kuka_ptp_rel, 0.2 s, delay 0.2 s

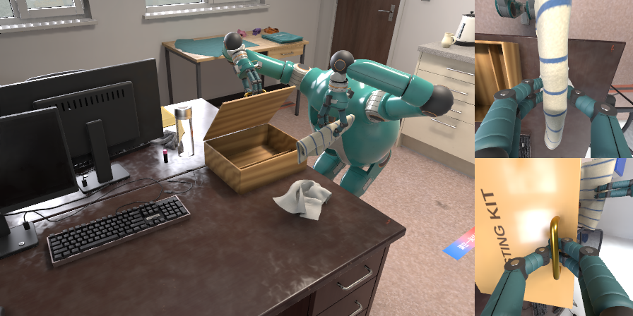R joints 127 71 -59 96 129 -75 -29, 501 -47 315, 0 69 -73, 0 73 69, 0, tips 0 -3 142, 12 0 144, -12 0 143. L joints 155 92 -89 116 -56 103 149, 403 256 265, 1 -1 -100, 0 100 -1, 23, tips 0 22 145, 12 -19 147, -12 -16 147. Torso joints 325. Base. Camera 1295 1003 810, -48 -71 -51, -83 56 1

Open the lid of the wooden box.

R: PTP_REL {A1 -4.12, A2 4.31, A3 2.44, A4 -0.21, A5 5.56, A6 1.45, A7 -5.47}
L: GRIP(8.4)
